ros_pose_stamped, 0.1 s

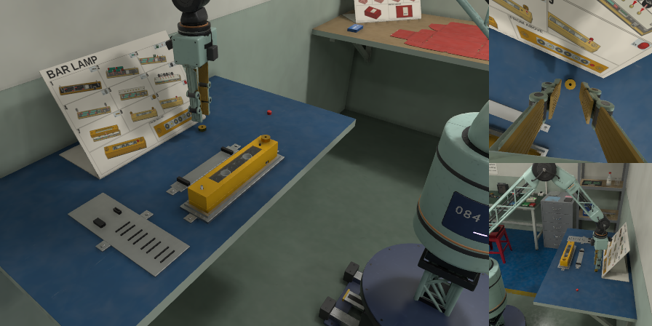R 282 -780 851, 0 1 -100, -96 -27 0, 39. Base. Camera 1060 -37 1408, -66 -49 -58, -60 80 0
pose: {position: {x: 0.2823, y: -0.7802, z: 0.8510}, orientation: {x: -0.796, y: 0.605, z: 0.001, w: 0.004}}
gripper: {position: 0.0395}
base: {forward: 0.0000, left: 0.0000, turn_left: 0.000}

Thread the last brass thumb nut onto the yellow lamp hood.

pose: {position: {x: 0.2826, y: -0.7797, z: 0.8510}, orientation: {x: -0.795, y: 0.607, z: -0.001, w: 0.002}}
base: {forward: 0.0000, left: -0.0002, turn_left: 0.000}
